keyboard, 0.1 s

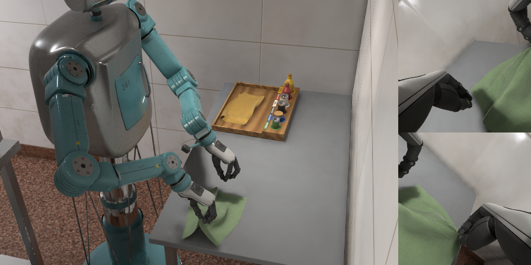R -22 1067 1090, 1 100 0, 94 -1 -33, 0, tips 15 39 123, 19 52 125, 4 52 123. L 48 1068 1284, 0 100 0, -94 0 33, 1, tips 14 -43 125, 21 -53 126, 4 -65 125. Base. Camera 1147, -2 57 82, 100 3 0

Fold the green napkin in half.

L> x1 middle 0 2 0
